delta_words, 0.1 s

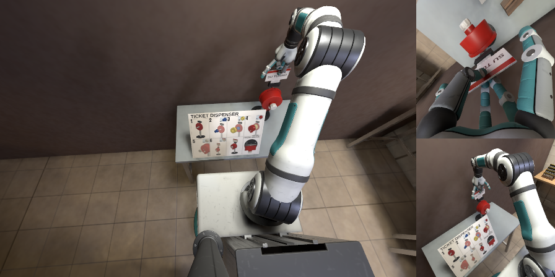R 374 579 709, 6 100 7, -2 -7 100, 1, tips 0 -9 147, 90 -29 145, 5 5 150, -6 6 147, -89 -29 145. Base. Camera 951, 0 88 47, 100 0 0

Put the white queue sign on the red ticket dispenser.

R right 3 down 5 tipleft 2 close 1t500511494i500500500m490486490r508492494l500500500
